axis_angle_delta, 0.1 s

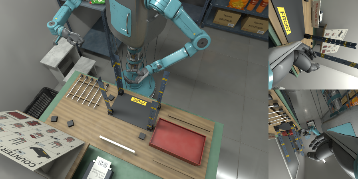R 426 -50 1095, 29 92 27, -84 38 -38, 16, tips 16 31 124, 24 62 125, 7 62 125. L 321 276 1015, 65 -54 53, -73 -25 64, 23, tips 15 -28 124, 24 -66 125, 6 -66 125. Base. Camera 668 713 1785, -34 -37 -86, -73 69 -1

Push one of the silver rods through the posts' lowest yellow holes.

right position: 0.0 0.0 0.0; gripper: 1.7; thumb: 0.0 0.0 0.0; index: 0.0 -0.1 0.0; middle: 0.0 0.0 0.0
left position: 0.2 -1.3 -0.4; rotation: -0.93 0.35 -0.05 10.0; thumb: 0.0 0.0 0.0; index: 0.0 0.0 0.0; middle: 0.1 0.0 0.1
base: 0.0 0.0 0.0
